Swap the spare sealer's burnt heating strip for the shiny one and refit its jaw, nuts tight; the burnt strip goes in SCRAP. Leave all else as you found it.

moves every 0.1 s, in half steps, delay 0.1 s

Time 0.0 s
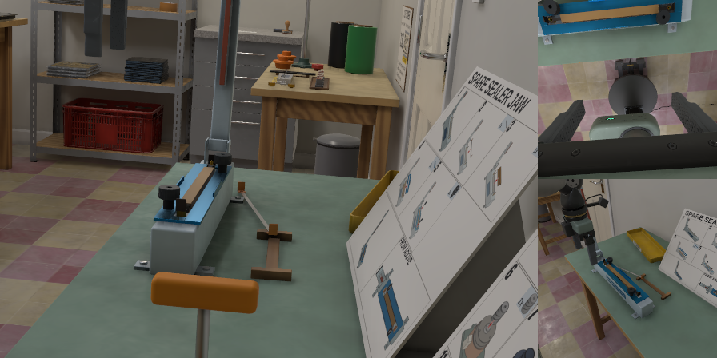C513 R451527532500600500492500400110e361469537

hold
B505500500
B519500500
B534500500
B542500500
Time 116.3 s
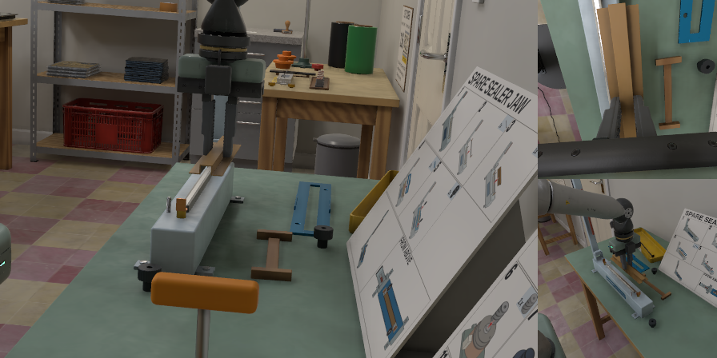C513 R487558533500600499600500492016e401471532

R475524527
R488542512
R496548503
R498540502500498500500
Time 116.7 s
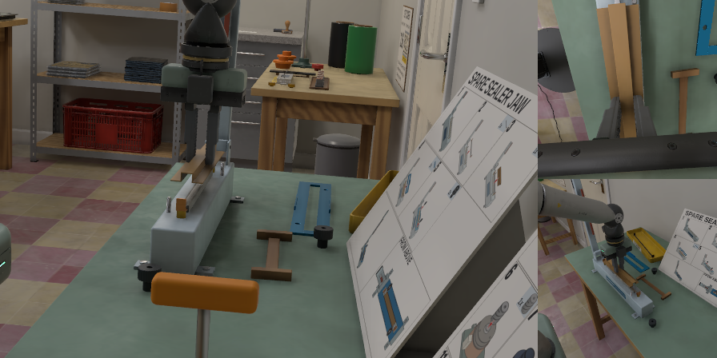C513 R484566537500600500600500492016e401471533

R500522500
hold
R500500500
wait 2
R500502500
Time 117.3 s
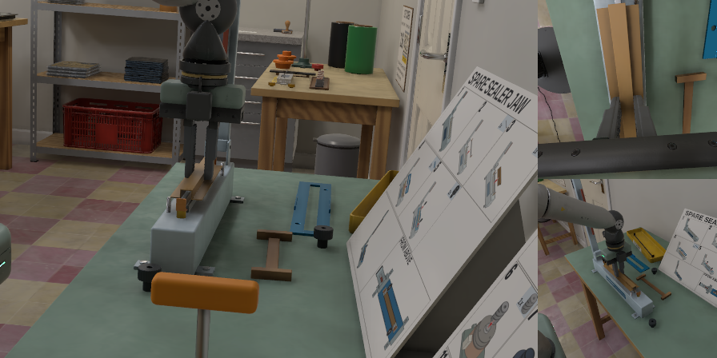C513 R484569537500600499600500493016e402472533

R500506500502502500500
R500508500
R500510500
R500512500
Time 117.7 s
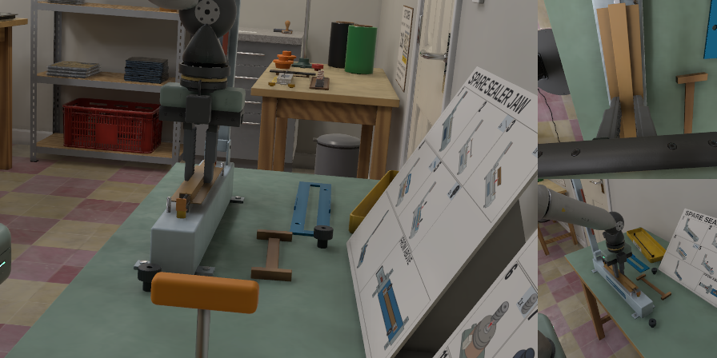C513 R484570537500600500600500492016e403472533

R500512500
R498510500
R498508500
R500506500
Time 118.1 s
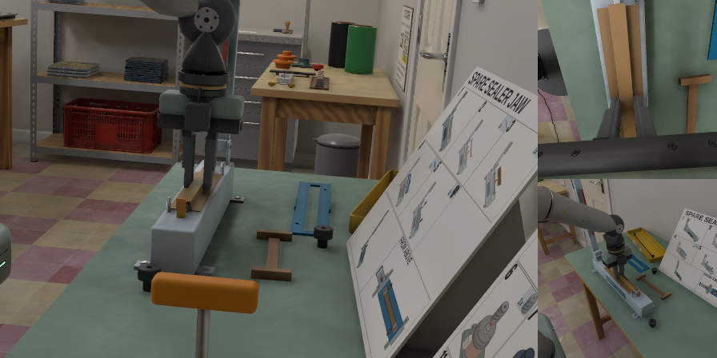C513 R483573537500600500600500492016e403472533

hold
hold
R500502500500500500517
hold
hold
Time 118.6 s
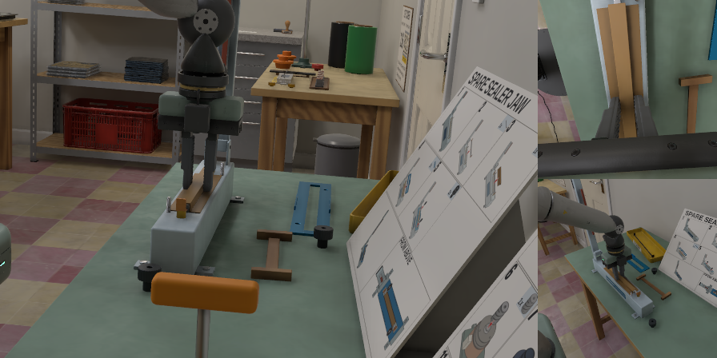C513 R483573537500600500600500492033e403472533

hold
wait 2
R500478500
R502458500
R502446502
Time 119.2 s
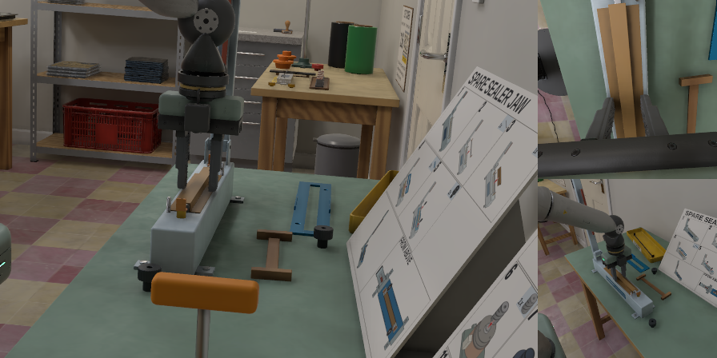C513 R484570537500600500600500492033e401472533

R507448507500500500540
R524456518500500500540
R542472529500500500524
R559494540
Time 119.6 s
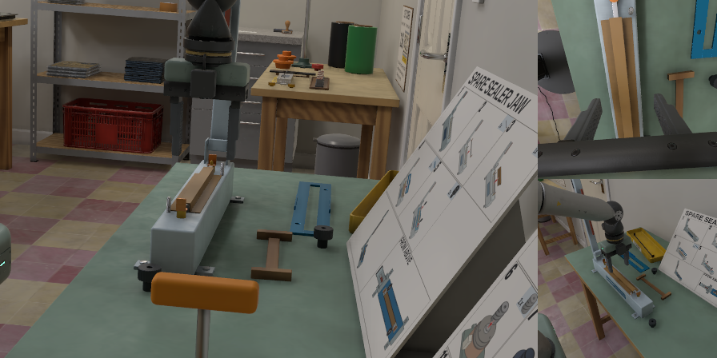C513 R487560540501600500600499492074e403472533

R568510548
R582516557
R590518564
R592520566
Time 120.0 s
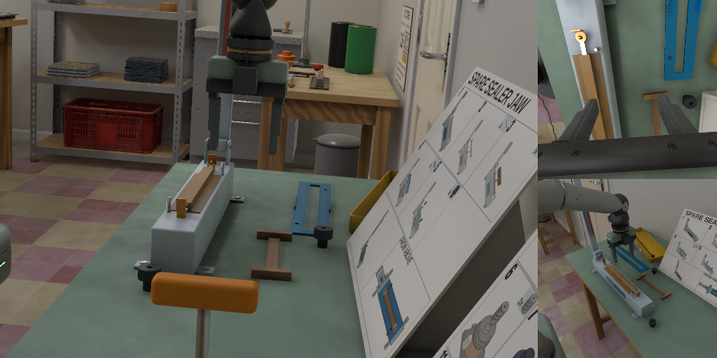C513 R501561549500600500600500492074e416476534

R589520562500500500500
R578522554
R564528545
R542544529
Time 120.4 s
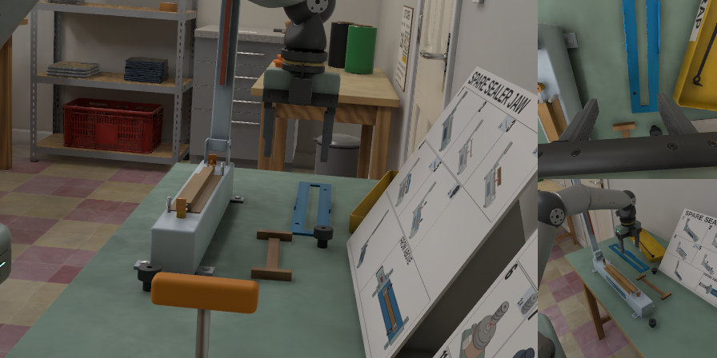C513 R521566564499600500600501492074e438490540

R523560516
R509556506
R502544502
R500524500
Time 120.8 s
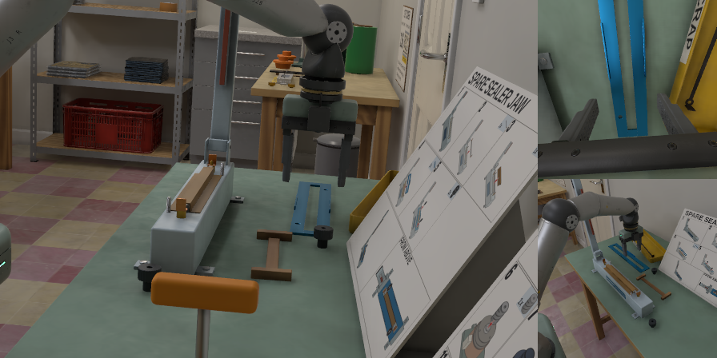C513 R526578567500600500600500492074e444494541

hold
hold
hold
R503508526
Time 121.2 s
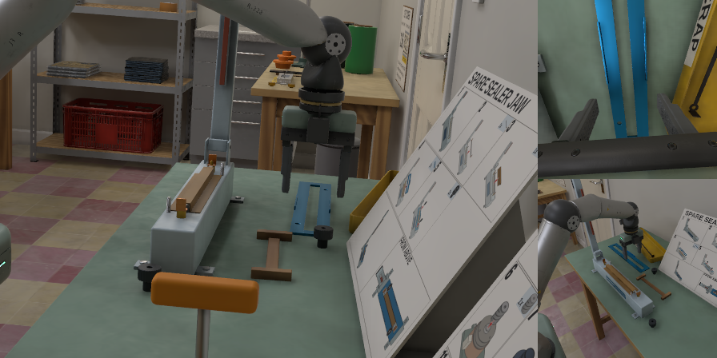C513 R526580568500600500600500492074e444494541

R506518554
R507524566
R505524558
R503528538
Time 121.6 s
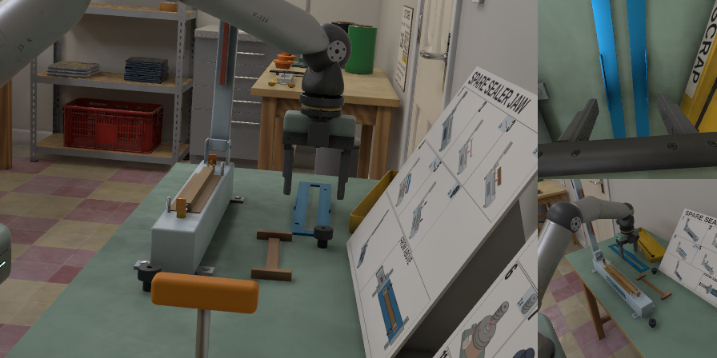C513 R527584580500600500600500492074e447499547

R503532516
R500522502
hold
hold
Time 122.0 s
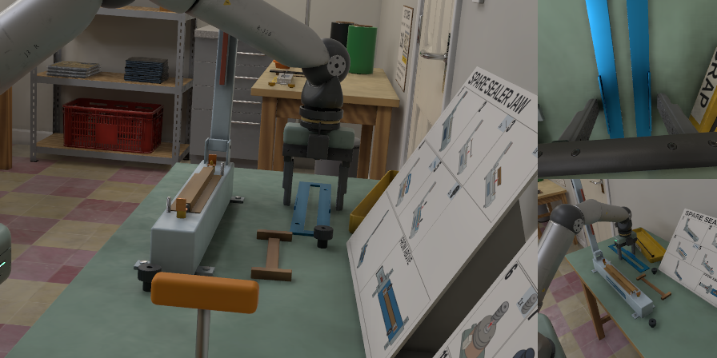C513 R528589582500600500600500492074e449501548

R500498500500500500460
R500500500500500500460
R500500500500500500460
R500500500500500500490
R500500500500500500490
R500500500500500500490
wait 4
R500476498
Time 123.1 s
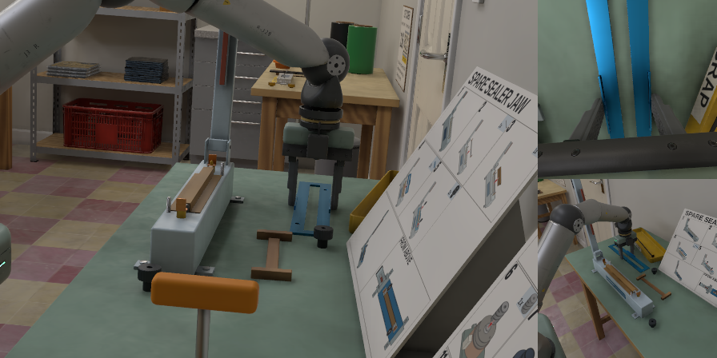C513 R528588582500600500600500492058e449501548

R497450493
R485436476500500498500
R471438457
R457442437
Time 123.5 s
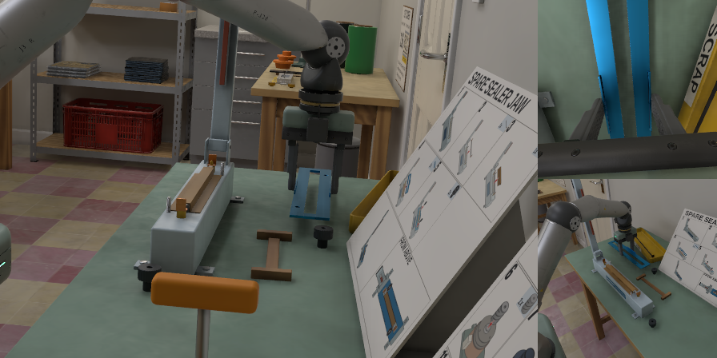C513 R525578578501600500600499492058e443494545

R450450422
R446452413
R444452411
R442450409
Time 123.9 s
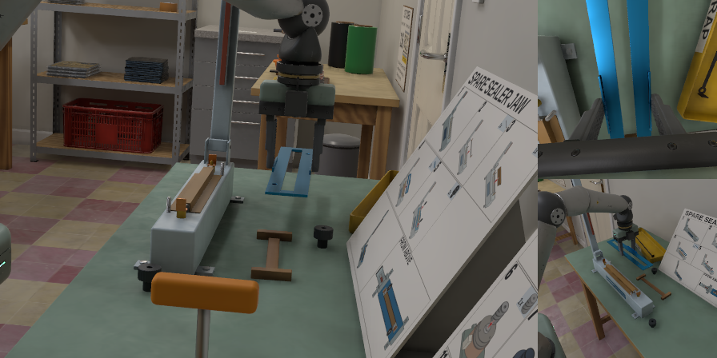C513 R514567561501600500600499492058e428482536

R444452411
R445456417
R445460427
R437470449
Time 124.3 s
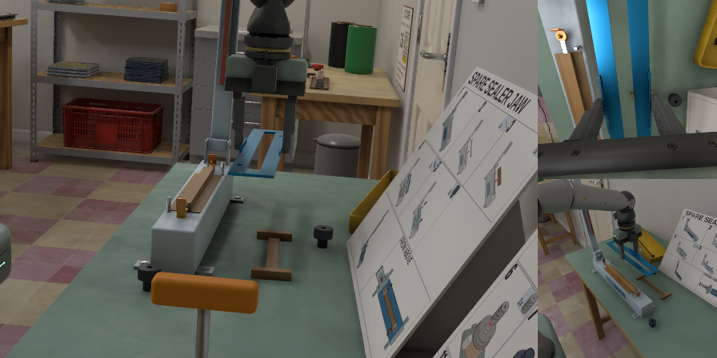C513 R504558544501600500600499492058e416476532

R431484471
R431502489
R441518499
R462538503
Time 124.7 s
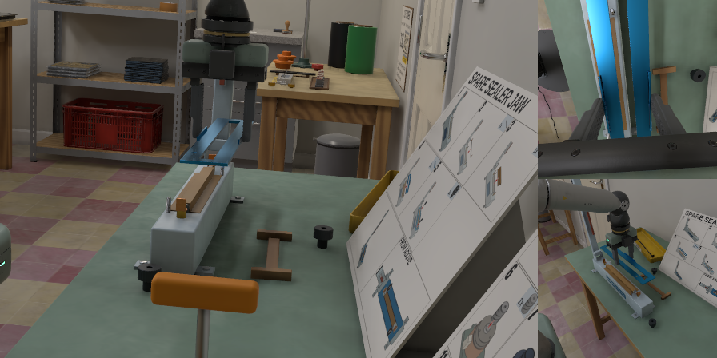C513 R487555536501600500600499492058e399471533

R482550501
R494550501
R498538500
R500520500
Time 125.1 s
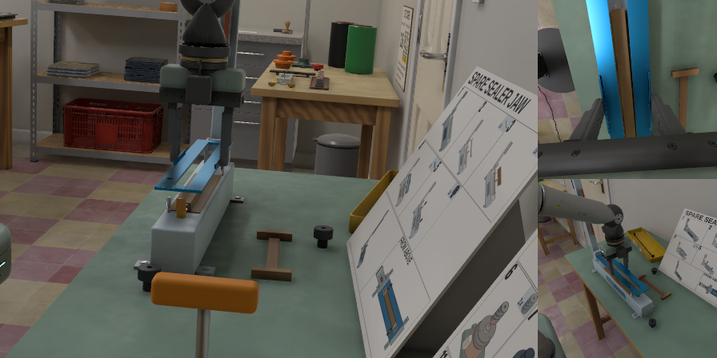C513 R483565537501600500600499492058e400471533

hold
hold
hold
R500502500500498502500
R500504500
